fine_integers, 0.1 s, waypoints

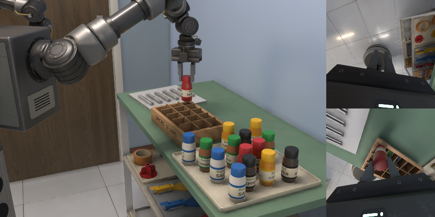R 563 -469 950, 0 0 -100, -2 -100 0, 36. L 527 168 931, 0 0 -100, 19 -98 0, 16. Base. Camera -790 -868 1375, 87 32 -36, 34 -94 -2
56304,-46867,94958,31415,-265,-46,3623,52650,16766,93134,31255,2987,37,1630,0,0,0

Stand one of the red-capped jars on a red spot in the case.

56133,-46888,93984,31389,-253,-94,3136,52625,16782,93156,31254,2922,-9,1630,-5,1,13
